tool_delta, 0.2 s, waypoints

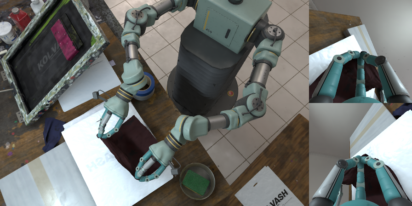R -194 855 255, -52 39 -76, 21 92 32, 0, tips 0 -4 148, 2 6 147, -9 6 150. L -51 861 106, -70 37 -62, -27 -93 -25, 0, tips 0 7 147, 10 -4 146, -5 -2 147. Camera 1029, 0 91 40, 100 0 0

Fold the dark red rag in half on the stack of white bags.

R490516465492499500513t500516491i484486487m523486484 L500485468507495502505t500485491i483509489m518510487
